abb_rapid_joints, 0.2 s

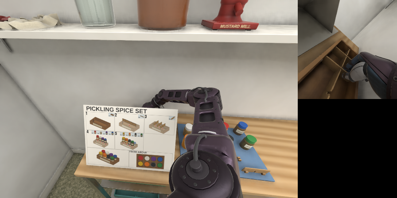R joints 60 78 -88 70 137 -37 -69, 460 -463 41, 5 2 -100, 86 50 6, 1, tips 12 33 105, 20 46 107, 5 47 106, -9 36 47, -18 35 42. Torso joints 650. Base. Head -50 38. Camera 106 -69 603, 51 -60 -62, -76 -64 0
MoveAbsJ [59.9,78.0,-88.2,69.5,137.0,-37.0,-69.2], vmax, fine, tool0;
g_MoveTo 0.8;
Set_thumb [12.2,33.1,105.2];
Set_index [19.8,46.4,106.7];
Set_middle [5.2,46.7,106.1];
Set_ring [-8.7,35.7,46.7];
Set_little [-18.2,35.0,42.3];
Set_torso [649.6];
Set_base [0.0,0.0,0.0];
Set_head [-49.9,38.3];

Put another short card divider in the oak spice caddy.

MoveAbsJ [59.9,78.0,-88.2,69.5,137.1,-37.0,-69.3], vmax, fine, tool0;
g_MoveTo 10.1;
Set_thumb [12.2,26.7,104.5];
Set_index [19.8,51.9,105.5];
Set_middle [5.2,53.2,105.4];
Set_ring [-8.9,35.9,46.4];
Set_little [-17.8,35.0,42.3];
Set_base [0.0,-0.1,0.0];
